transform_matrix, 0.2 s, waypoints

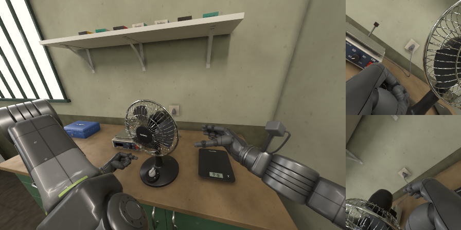R 330 330 285, -54 83 -11, 84 55 2, 96, tips 15 -11 123, 21 104 125, 4 104 125, -13 105 121, -28 103 103. L 129 569 100, 92 -35 -16, -38 -91 -17, 0, tips 23 -46 82, 17 -50 125, 6 -44 79, -10 -40 68, -23 -39 63. Camera 67 83 505, 48 80 -37, 85 -53 -4
right matrix: -0.081 0.838 -0.540 0.330 0.080 0.545 0.835 0.330 0.993 0.025 -0.111 0.285; gripper: 0.096; thumb: 0.015 -0.011 0.123; index: 0.021 0.104 0.125; middle: 0.004 0.104 0.125; ring: -0.013 0.105 0.121; little: -0.028 0.103 0.103
left matrix: 0.087 -0.377 0.922 0.129 -0.214 -0.911 -0.353 0.569 0.973 -0.166 -0.160 0.100; gripper: 0.000; thumb: 0.023 -0.046 0.082; index: 0.017 -0.050 0.125; middle: 0.006 -0.044 0.079; ring: -0.010 -0.040 0.068; little: -0.023 -0.039 0.063

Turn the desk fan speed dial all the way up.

right matrix: -0.081 0.838 -0.540 0.330 0.080 0.545 0.834 0.330 0.994 0.024 -0.111 0.285; thumb: 0.015 -0.011 0.124; index: 0.022 0.103 0.125; middle: 0.004 0.104 0.126; ring: -0.012 0.104 0.121
left matrix: 0.090 -0.382 0.920 0.129 -0.236 -0.905 -0.353 0.566 0.967 -0.185 -0.172 0.099; thumb: 0.023 -0.045 0.081; index: 0.017 -0.048 0.125; middle: 0.007 -0.043 0.074; ring: -0.010 -0.040 0.066; little: -0.022 -0.039 0.060
